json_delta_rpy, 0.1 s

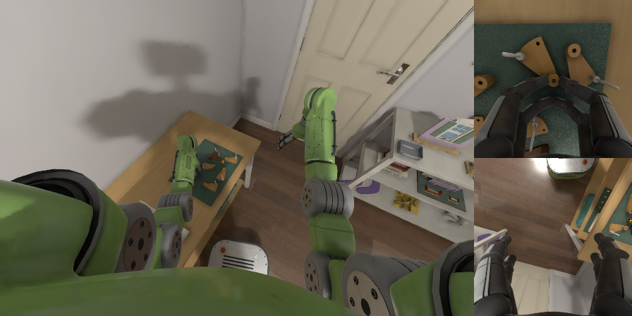R 569 -178 276, 0 0 -100, 0 100 0, 126, tips 18 -74 147, 18 74 147, -18 74 147, -18 -74 147. L 480 339 28, -10 12 -99, 40 91 7, 12, tips 18 14 146, 18 -13 145, -18 -5 142, -18 5 142. Base. Camera 103 12 866, 53 9 -85, 17 -99 0

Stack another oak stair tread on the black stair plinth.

{"left": {"position": {"x": -2.5, "y": 2.1, "z": 18.2}, "rotation": {"roll": 0.0, "pitch": 0.0, "yaw": 0.7}, "grip": 0.00}}
